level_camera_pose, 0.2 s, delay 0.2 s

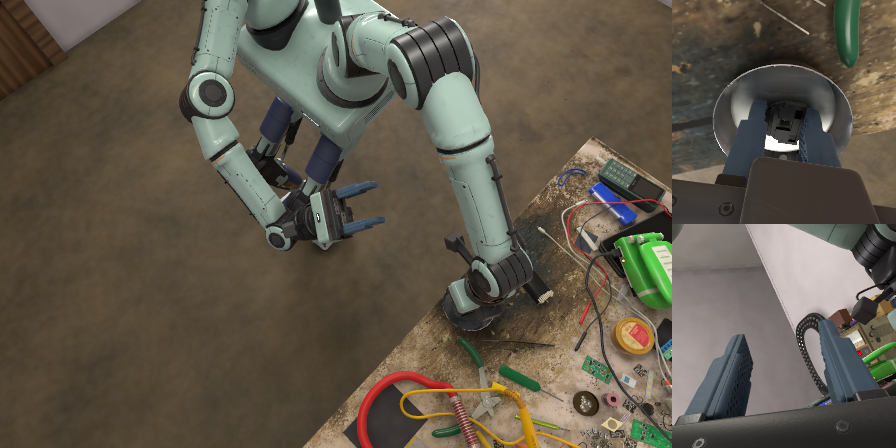R 37 773 358, 78 -62 -2, 19 26 -95, 54. L 212 880 198, 0 100 0, -95 0 -31, 28. Camera 899, -3 92 38, 100 4 0
R509693339578438498519526405054 L553720300500600500405500469028

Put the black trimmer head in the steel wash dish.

L553719300500600500405500469043
